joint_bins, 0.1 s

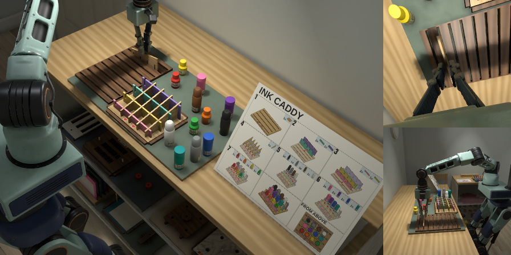R joints -51 69 -55 65 54 71 90, 605 276 882, 0 0 -100, -100 0 0, 14. Torso joints 370. Base. Camera -274 -828 1910, 51 48 -71, 72 -69 5

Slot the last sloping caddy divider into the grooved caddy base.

129 130 129 128 129 126 128 26 128 128 128 128
